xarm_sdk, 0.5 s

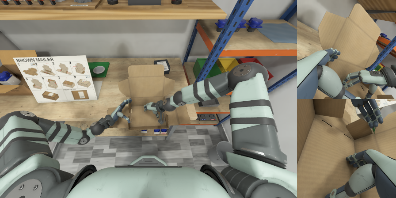R 434 -18 915, 0 -2 -100, 52 86 -1, 81, tips 13 -9 104, 18 88 105, 4 89 105, -10 89 102. L 408 97 1006, 5 -100 -6, -100 -5 0, 81, tips 12 31 89, 18 -110 90, 3 -111 91, -9 -111 87. Base. Head 0 56. Camera 123 1 1544, 56 0 -83, 0 -100 0
right.set_servo_cartesian([433.9, -18.4, 914.8, -179.4, 0.6, 149.0])
right.set_gripper_position(850)
right.move_thumb(13.1, -9.1, 103.5)
right.move_index(17.9, 87.8, 104.7)
right.move_middle(3.5, 88.7, 104.9)
right.move_ring(-10.2, 89.5, 101.9)
left.set_servo_cartesian([407.6, 96.5, 1006.1, -179.6, -86.5, -87.5])
left.set_gripper_position(850)
left.move_thumb(12.5, 31.3, 88.5)
left.move_index(18.1, -110.5, 89.7)
left.move_middle(3.1, -110.8, 90.8)
left.move_ring(-8.8, -111.1, 87.5)
base.move(0.0, 0.0, 0.0)
head.move(0.0, 56.0)

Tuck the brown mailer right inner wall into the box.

right.set_servo_cartesian([431.9, -22.4, 907.2, -177.3, 0.4, 149.0])
right.move_thumb(13.0, -9.2, 103.5)
right.move_index(17.5, 88.0, 104.7)
right.move_middle(3.5, 83.5, 106.6)
right.move_ring(-10.2, 89.3, 101.9)
left.set_servo_cartesian([396.0, 96.3, 994.0, -117.3, -82.7, -150.3])
left.move_thumb(13.1, 31.5, 88.5)
left.move_index(18.0, -110.9, 89.3)
left.move_middle(2.9, -111.1, 90.5)
left.move_ring(-11.5, -110.8, 87.7)
base.move(-0.1, 0.0, 0.0)
